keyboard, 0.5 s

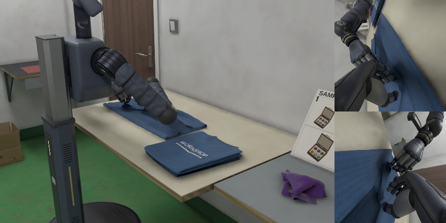R -144 642 2010, 19 85 49, -82 -14 56, 28, tips 15 25 124, 21 69 125, 4 68 125, -12 68 122, -28 71 109. L -268 642 2077, 36 88 31, -65 0 76, 29, tips 15 -25 124, 21 -69 125, 4 -68 125, -13 -69 122, -28 -71 109. Base. Camera 1489, -1 32 95, 100 2 0

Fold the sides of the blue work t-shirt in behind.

R> d4 r20 s6 k5 e2 j3 L> a4 r21 w3 k4 q1 j5
